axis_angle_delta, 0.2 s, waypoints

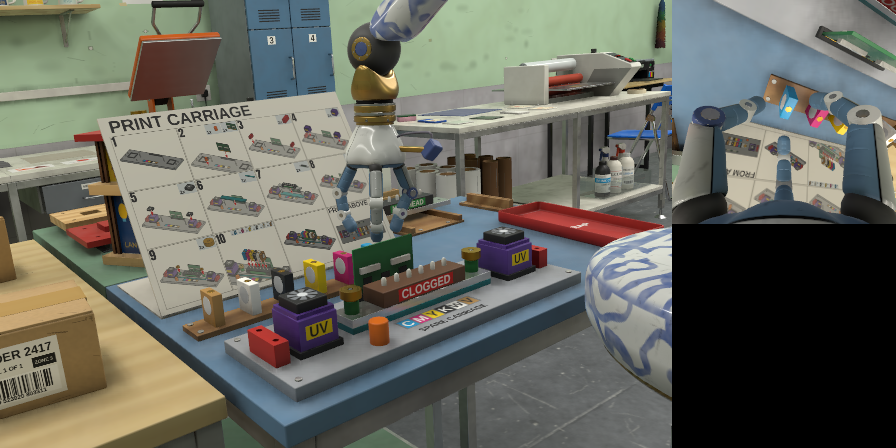R 549 124 63, 1 6 -100, 15 99 6, 61, tips 0 -33 146, 36 20 146, -36 21 146. Base. Camera -181 703 304, 80 -55 -24, -59 -81 -8

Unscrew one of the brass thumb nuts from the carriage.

position: -0.7 -0.1 2.5; rotation: -0.03 0.01 -1.00 22.3; gripper: 4.4; thumb: 0.0 0.6 0.0; index: -0.9 -0.5 0.0; middle: 0.9 -0.6 0.0
base: 0.0 0.0 0.0
